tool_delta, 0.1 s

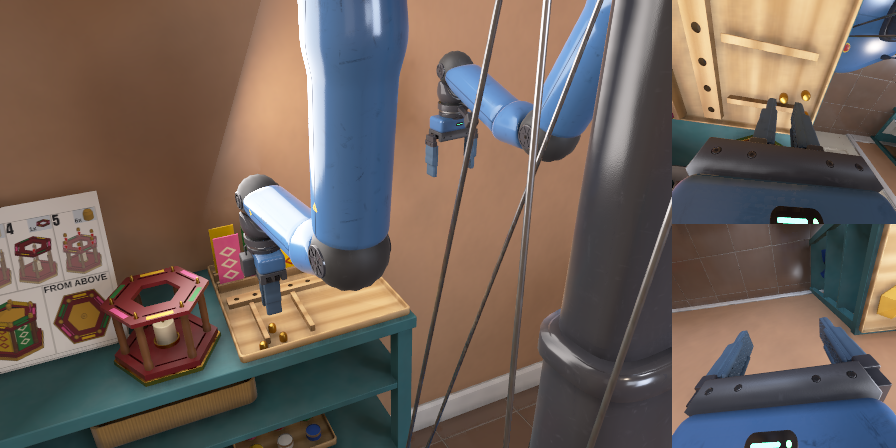R 246 446 1178, 0 100 0, -91 0 -42, 94. L -153 580 845, 0 100 0, 37 0 -93, 23. Base. Camera 1450, -2 44 90, 100 5 0

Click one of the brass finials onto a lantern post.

R500500500 L500499508500500500500 B500500500
